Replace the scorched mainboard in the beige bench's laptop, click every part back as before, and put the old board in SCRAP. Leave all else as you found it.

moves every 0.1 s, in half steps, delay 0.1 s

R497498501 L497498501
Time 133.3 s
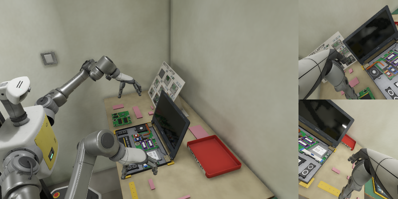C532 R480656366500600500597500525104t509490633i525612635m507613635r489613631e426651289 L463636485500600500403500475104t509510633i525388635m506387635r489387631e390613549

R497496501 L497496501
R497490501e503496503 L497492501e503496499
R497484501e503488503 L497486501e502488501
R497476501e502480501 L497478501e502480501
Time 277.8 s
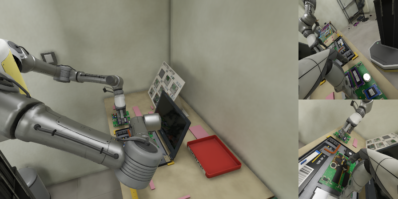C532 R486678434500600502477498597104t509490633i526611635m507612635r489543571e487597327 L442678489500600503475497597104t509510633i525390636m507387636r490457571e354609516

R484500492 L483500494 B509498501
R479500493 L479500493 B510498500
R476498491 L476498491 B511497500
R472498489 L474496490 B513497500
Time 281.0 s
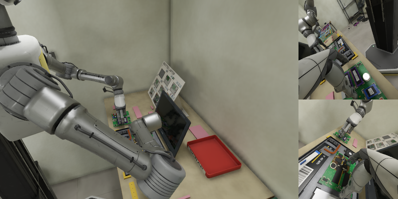C532 R486678434500600502477498597094t510497634i525607636m507608635r489543571e501608324 L442678490500600503475497597095t510503634i525393636m507392636r490457571e355607525

Rt502510500i500490500m500489500 Lt501495500i500506500m500505500
Rt501504500i500490500m500495500 Lt500492500i500504500m500505499r500500499
Rt501504500i500496500m500495500 Lt500501500i501499500m500501500r499500500
Rt500499500i500501500m500499500 Lt500499500i501502500m500503500
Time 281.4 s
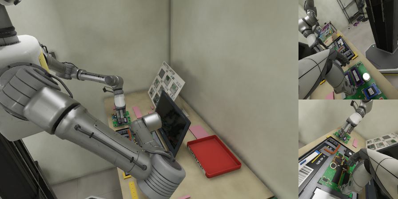C532 R486678434500600502477498597070t512509634i525594636m507595635r489543571e501608324 L442678489500600503475497597076t511494634i525402636m507401635r490457571e355607525

Rt500507500i500498500m500496500r500500499 Lt500493500i500504500m500505500
Rt500499500i500500499m500499500r501500500 Lt501475498i499512500m500512499r500499497
Rt500501500i500500499m500499500r501500500 Lt500502500i500500499m500501500r501500500
Ri500499500m500499500r500500501 Lt499506500i500500499m500499501
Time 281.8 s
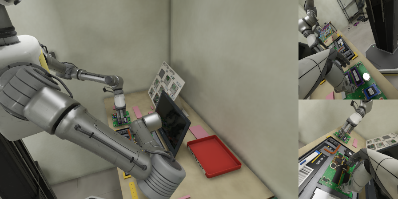C532 R486678434500600502477498597064t512512634i525592635m507592635r489544571e501608324 L442678489500600503475497597060t513484634i525408636m506408635r489457570e355607525

Rr499500500 Lt498513500i500495500m500495501
Lm500498500r500500501
hold
hold
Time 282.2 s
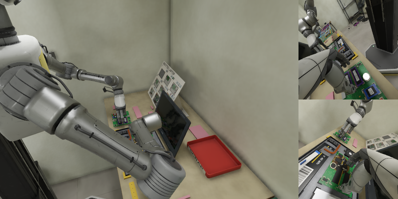C532 R486678434500600502477498597064t512511634i525591635m507592635r489543571e501608324 L442678489500600503475497597070t512492634i525405636m507406636r489457571e355607525

R502508496 L499508497
R503520495 L502520496
R502520496 L502518496502500501500
hold
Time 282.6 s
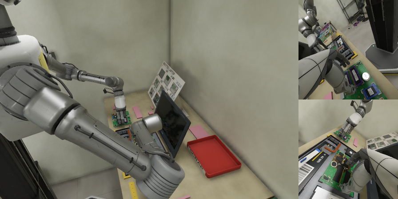C532 R487681434500600502477498597064t512511634i525591635m507591635r489543571e501609324 L443682489499600503475497597071t512492634i525405636m507406635r489457571e356609524

hold
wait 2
R499498497
R500498496 L499498497
L500498496
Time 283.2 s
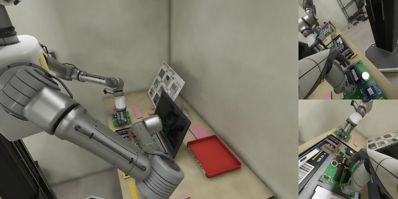C532 R487682434500600502477498597064t512511634i525591635m507591635r489543571e501609324 L443682489499600504475496597071t512492634i525405636m507406635r489457571e356609524

hold
hold
hold
R499506497500498500500 L498506499
R499512497 L498512499
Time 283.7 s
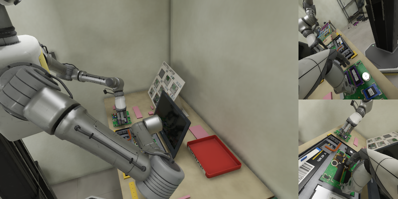C532 R487682434500600502477498597064t512511634i525591635m507591635r489543571e501609324 L443682489499600504475496597071t512492634i525405636m507406635r489457571e356609524

R498514499 L498516499
R497512501 L500514500
R498508499 L498508499
hold
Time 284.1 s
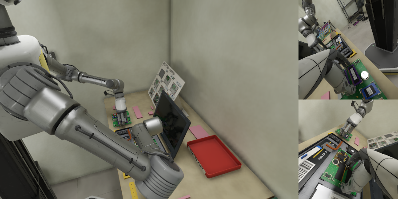C532 R487684434500600502476498597064t512511634i525591635m507591635r489543571e500609325 L443685489499600504475496597071t512492634i525405636m507406635r489457571e357610523

hold
hold
R498500499497500501500 Li501501500
Rt500508500i500496500m500496500r500500499 L498500499t500492500i500503500m500504500r500500499
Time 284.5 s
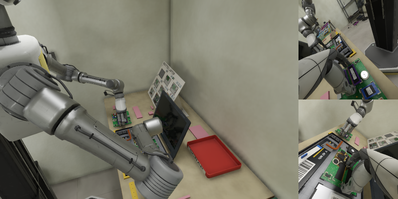C532 R487685434500600502476498597065t512510634i525591635m507592635r489543571e500610325 L443685489499600504475496597072t511493634i525405636m507405635r489457571e357610523

R498500499500500500500t500508500r500500498 Lt500492500r500500498
Rt500507500i500496500r500500497 Lt500492500i500503500r500500497
Rt500507500 Lt500492500i500504500m500505500r500499498
Rt500506500 Lt500491500i500505500r500499498
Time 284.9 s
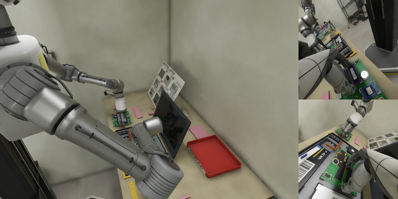C532 R487685434500600502476498597061t512512634i526590635m506590635r489544569e500609325 L443685489499600504475496597067t512490634i525406635m507407635r489457569e357610523

Rt500508499i500496500m500496499 Lt500490499i500505500m500506499r500499498
Rt500509499i500495500m500495499r500501499 Lt500491499i500505500m500506499
Rt500510499i500495500r500501498 Lt500491499m500507499
Rt500508499i500495499m500495499 Lt500489499i500504500r500500499
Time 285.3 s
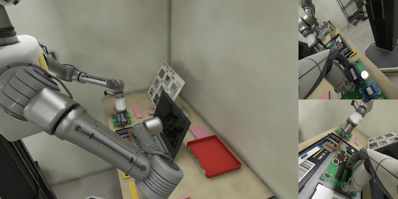C532 R487684434500600502476498597055t513516634i526588635m506589635r489544568e500609325 L443685489499600504475496597060t513485634i526411635m507409635r489455567e357610523

Rt500509499m500494499 Lt500488499i499505500m500508499r500500498
Rt500510499i499496500r500500499 Lt500487499m500509499
Rt500511499m500493499 Lt500486498i499506499
Rt500512499i499496500m500492499r500500499 Lt501485498m500510498
Rt500513498i499495499r500500499 Lt501483498i499507500r500499499
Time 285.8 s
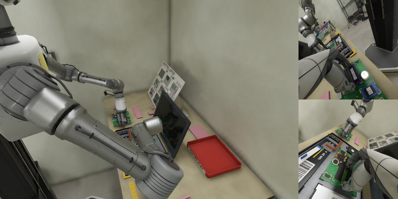C532 R487684434500600502476498597053t513518634i525585635m506589635r489544566e500609325 L443685489499600504475496597059t513485634i525411635m507409636r489455565e357610523

Rt500514498m500491498r500501499 Lt501482498m500511498
Rt500516497i499494499r500501499 Lt501481497i499508500
Rt501517497m500490498r500500499 Lt501480497i499509499m500512498r500500499
Rt501518497i499493500r500500499 Lt501479497
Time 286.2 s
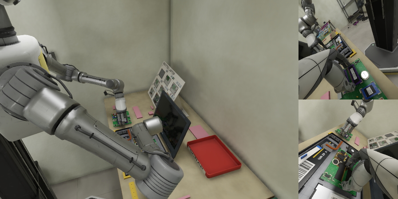C532 R487684434500600501476499597053t513518634i525585635m506589635r489545564e500609325 L443685489499600504475496597059t513485634i525411636m507409636r489455564e357610523

Rt501519497i499492500m500489498r500500499 Lt501477496i499510499m500513497r500500499
Rt501520496i499491499r500501499 Lt501476496m500514497r500500499
Rt501521496m500488497r500501499 Lt501475495i499511499
Rt501523496i499490499m500487497r500500499 Lt502474495i499512499m500515497r500499499
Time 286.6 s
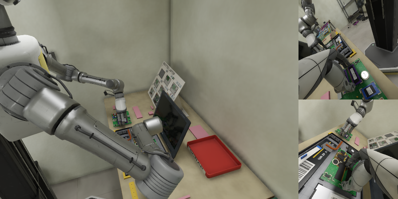C532 R487684434499600502476498597052t513518634i525585635m506588635r489546563e500609325 L443685489499600504475496597059t513485634i525411636m507409635r489455563e357610523

Rt501524495r500500499 Lt502473495r500499499
Rt501525495m500486497r500500499 Lt502471495i499513499m500516497r500499499
Rt502526494i499489498 Lt502471494r500500499
Rt502527494i499488498m500485496r500500499 Lt502470494
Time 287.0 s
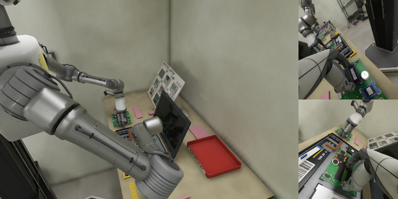C532 R487684434499600502476498597052t513518634i525585636m506588636r489546562e500609325 L443685489499600504475496597059t513485634i525412636m507409636r489453562e357610523

Rt502528493 Lt502470493
Rt502528493r500501499 Lt502470493r499500499
Rt502528493 Lt502471493
Rt502528493 Lt502471494
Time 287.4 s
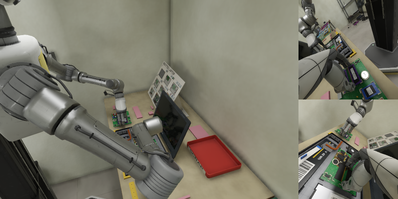C532 R487684434499600502477498597052t513518634i525585635m507589635r489547561e500609325 L443685489499600504475496597059t513485634i525411636m507409636r489454560e357610523

Rt502528493 Lt502471494
R499500497t502528493 L498500499t502471494
R499496497t502528493 L498496499t502471494
R498486499t502527493 L498486499t502471494
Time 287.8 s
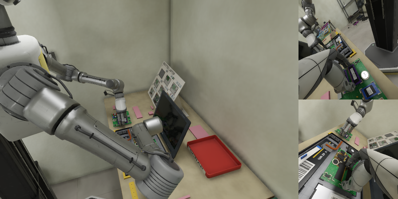C532 R487684434499600502477498597052t513518634i525585635m507589635r489547561e500609325 L443684489499600504475496597059t513485634i526411636m507409636r488454560e357610523

R498474499t502527493 L499474497t502471494
R497468497t502528493 L499468497t502471494
R497468497t502528494 L497468497t502471494
R499476497t502528494 L498474499t502471494
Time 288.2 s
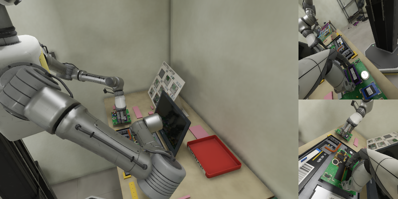C532 R487680434500600501476498597052t513518634i525585635m507589635r489547561e501607324 L443680489499600504475496597059t513485634i526411636m507409636r488454560e356609524

Rt502528493 Lt502471494
R500496500t502528493 Lt502471494
Rt502528493 L499498497t502471494
Rt502528493 Lt502471494
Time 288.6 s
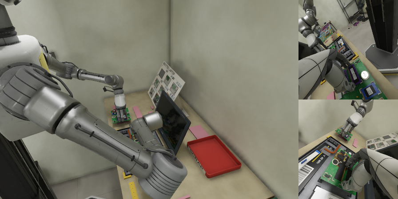C532 R487677434499600501476498597052t513518634i525585635m507589635r489547561e502606324 L443678489499600503475496597059t513485634i526411636m507409636r488454560e356607525

R500494485t502528493 Lt502471494
R505490465499500502500t502528493 Lt502471494
R513484438t502528493 Lt502471494
R517480415498502504500t502528493 Lt502471494
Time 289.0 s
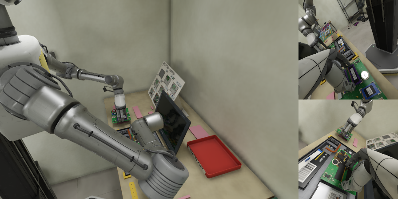C532 R488676429499600501476499597052t513518634i525585635m507589635r489547561e503604321 L442678489499600503475497597059t513485634i526411636m507409636r488454560e356607525

R522482400t502528493 L504498491t502471494
R525484393498502504500t502528493 L510498483t502471494
R530488393t502528493 L520496472500498500500t502471494
R531492393499502502500t502528493 L526496462t502471494
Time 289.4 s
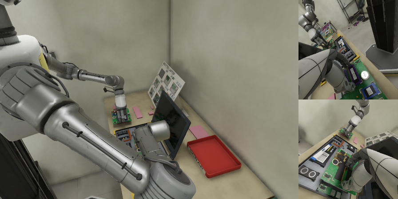C532 R494672406497600500478499598052t513518634i526585635m507589635r489547561e502590300 L445677486499600503474497597059t513485634i526411636m507409636r488454560e358609524

R531496393t502528493 L533496451t502471494
R531498393499502502500t502528493 L539496445t502471494
R535496395t502528493 L542494442501498498500t502471494
R539498397498504499500t502528493 L541494440t502471494
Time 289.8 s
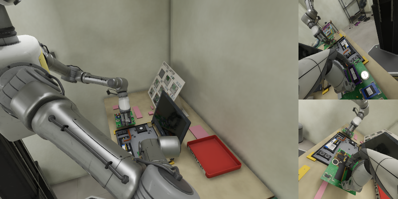C532 R500672386496600501479499598052t513518634i526585635m507589635r489547561e500578289 L452677477499600503474497596059t513485634i526411636m507409636r488454560e364612522

R550496406498504499500t502528493 L541496440t502471494
R564498417t502528493 L542496442500498500500t502471494
R586496443498504499500t502528493 L542496442t502471494
R599496471t502528493 L542494442501498498500t502471494
